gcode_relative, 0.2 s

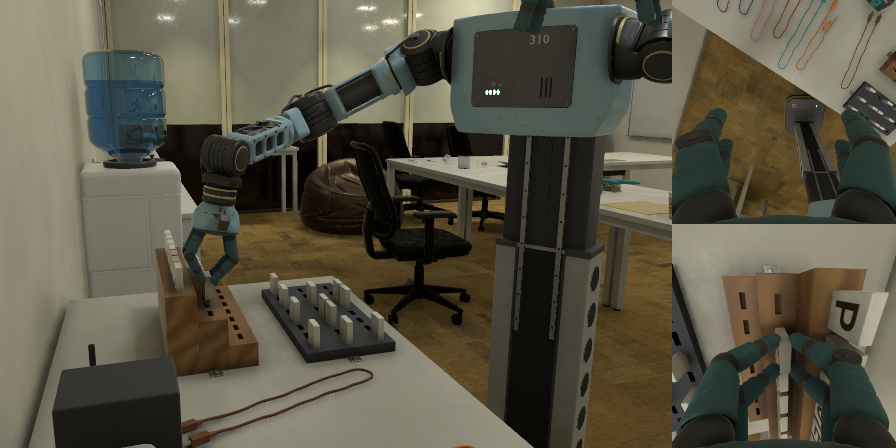R 559 -386 154, 16 -9 -98, 84 -51 18, 6, tips 19 -10 130, 19 12 130, -19 12 130, -19 -11 130. L 503 233 562, 0 0 -100, 0 -100 0, 112, tips 19 66 131, 19 -66 131, -19 -66 131, -19 66 131. Base. Camera 1219 461 468, -76 -62 -20, -64 77 1

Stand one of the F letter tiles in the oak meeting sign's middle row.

T1 G91 G1 X0.0 Y0.3 Z-3.6 A0.0 B0.0 C0.0 S0.0
